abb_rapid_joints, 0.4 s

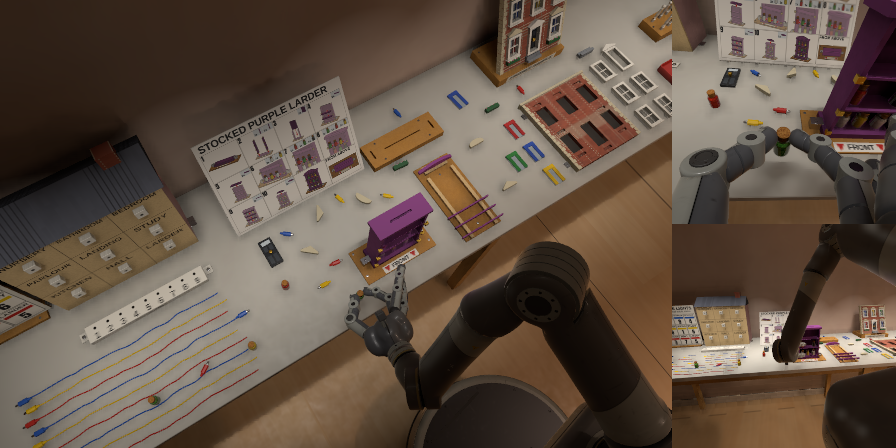R joints 7 56 32 128 63 -90 91, 639 87 111, 85 -24 -47, -25 -97 5, 12, tips 0 -19 176, 30 114 166, 0 16 178, -30 105 171. Torso joints 842. Base. Camera 464 342 1300, 28 -26 -92, -68 -74 0
MoveAbsJ [7.2,56.1,31.5,128.4,62.6,-90.5,90.5], vmax, fine, tool0;
g_MoveTo 11.9;
Set_thumb [0.0,-19.4,175.7];
Set_index [30.3,113.6,166.4];
Set_middle [0.0,15.9,178.3];
Set_ring [-30.3,105.2,170.7];
Set_torso [841.6];
Set_base [0.0,0.0,0.0];

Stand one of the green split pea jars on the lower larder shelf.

MoveAbsJ [19.1,50.4,26.6,135.4,47.4,-84.5,91.4], vmax, fine, tool0;
g_MoveTo 0.0;
Set_thumb [0.0,-15.5,174.7];
Set_index [30.3,114.6,165.7];
Set_middle [0.0,9.8,176.2];
Set_ring [-30.3,104.9,170.9];
Set_base [-0.3,0.0,0.0];
